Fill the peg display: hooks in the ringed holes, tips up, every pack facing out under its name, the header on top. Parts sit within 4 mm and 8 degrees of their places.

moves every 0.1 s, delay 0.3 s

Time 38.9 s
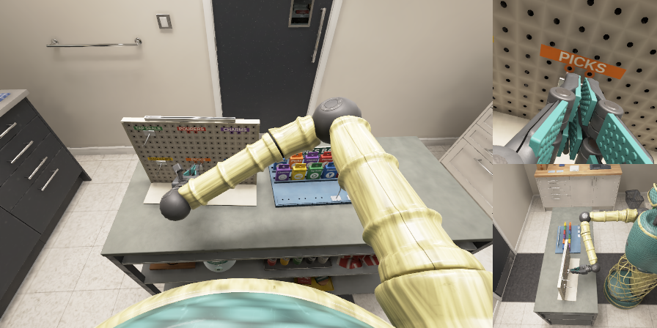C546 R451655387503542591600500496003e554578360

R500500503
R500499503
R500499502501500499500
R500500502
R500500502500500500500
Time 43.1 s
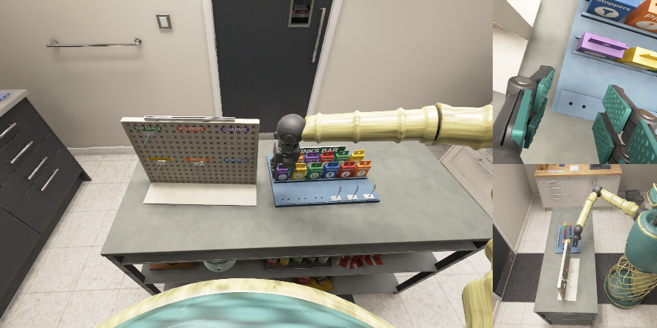C546 R539653388501599513600499502050e642563325

R555511498483500499500e513508487
R554511496483500499500e511509489
R553512495483499499500
R552514495483499499500
R542511496487499499500
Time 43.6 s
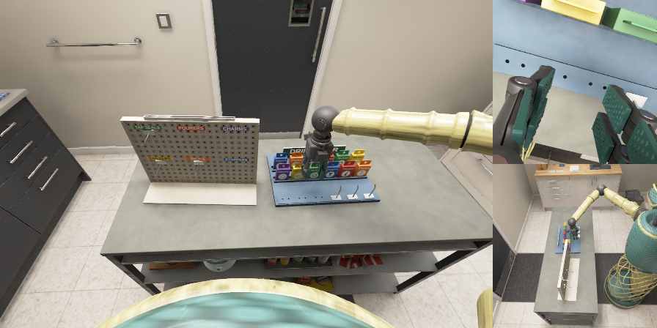C546 R569660387501598482600500504050e651568316

R529508496491499498500
R515504497495500498500
R504501499498500499500
hold
hold
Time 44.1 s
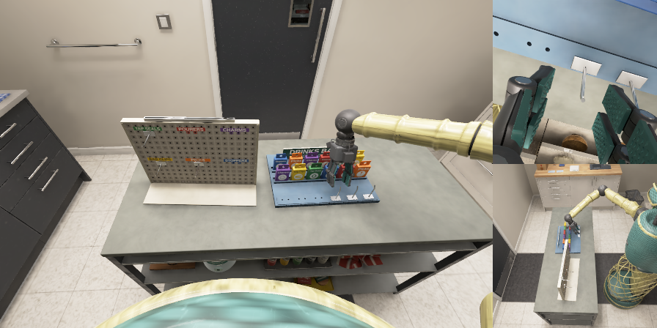C546 R591666384502591458600501505050e652571314

hold
hold
R498499500
hold
hold
hold
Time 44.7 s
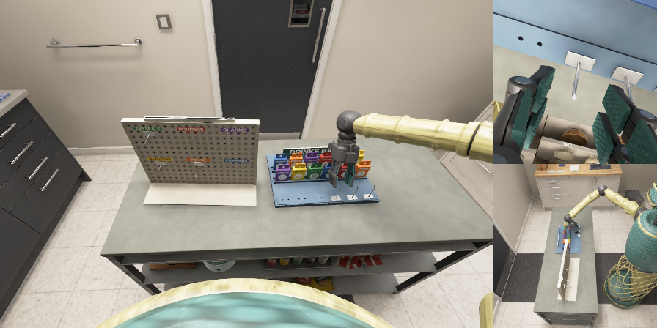C546 R592666384502591458600500505050e652571314

R500515499500500500482
R500529499500500500468
R500532499
R500526500501500500500
R499514500
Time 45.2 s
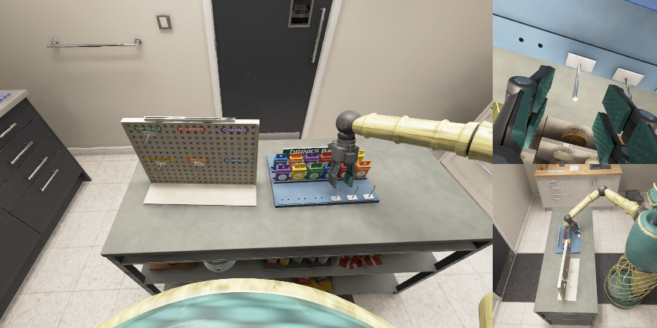C546 R592670384502590458600500505040e651573316

R499504499
hold
R500499500500500499482
R500499500
hold
